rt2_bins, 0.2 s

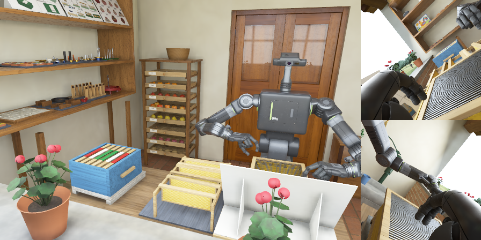R 353 -143 247, 10 60 -80, 14 78 61, 42, tips 15 18 124, 23 75 126, 6 75 125, -10 40 66, -21 39 59. L 552 125 228, 11 -62 -78, -14 77 -63, 42, tips 14 -18 124, 23 -75 125, 7 -75 125, -10 -40 66, -21 -39 59. Base. Camera 1700 -69 785, -90 -33 -27, -34 94 1

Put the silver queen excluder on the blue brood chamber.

0 127 132 111 133 127 129 144 128 128 128 128 128 128 128 128 128 128 128 128 128 128 128 128 128 116 128 128 128 143 128 128 128 128 128 128 128 128 128 128 128 128 128 128 128 128 128 128
